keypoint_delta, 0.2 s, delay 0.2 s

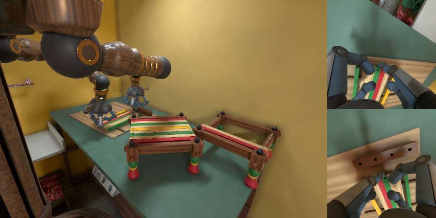R -201 456 1162, -1 100 0, -13 0 -99, 15, tips 0 0 179, 34 0 132, 0 34 132, -34 0 132. L -388 459 887, -23 96 16, -90 -14 -42, 15, tips 0 0 178, 34 0 132, 0 -34 132, -34 0 132. Base. Camera 517, 1 37 93, 100 -3 0

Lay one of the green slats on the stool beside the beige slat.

R501517499498499495499500504t500500500i500500500m500500500r500500500 L499513502494498499502500502t500501501i500500500m500500500r500500500 B500500500
